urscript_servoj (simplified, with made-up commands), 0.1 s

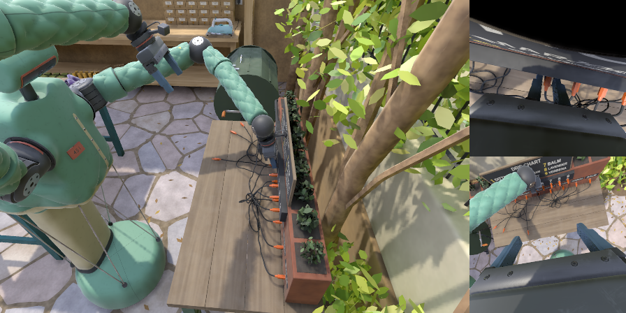R joints 154 26 -109 118 -64 73 84, 556 34 1381, 50 0 -87, 1 -100 0, 110. L joints 107 29 -116 91 89 -63 62, 914 106 962, 30 0 -95, 0 -100 0, 20. Torso joints 634. Base. Camera 817 -717 1761, -7 73 -68, 100 8 -1
right: servoj([2.6894, 0.4456, -1.9096, 2.0662, -1.1236, 1.2817, 1.4578])
right: rq_move(0)
left: servoj([1.8655, 0.5145, -2.0307, 1.5832, 1.5459, -1.1030, 1.0822])
left: rq_move(208)
set_torso([0.634])
set_base([0.000, 0.000, 0.0000])

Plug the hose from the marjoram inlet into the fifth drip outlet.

right: servoj([2.6911, 0.4459, -1.9086, 2.0675, -1.1228, 1.2822, 1.4589])
left: servoj([1.8674, 0.5166, -2.0325, 1.5895, 1.5365, -1.0979, 1.0881])
left: rq_move(195)
set_base([0.000, 0.000, 0.0003])
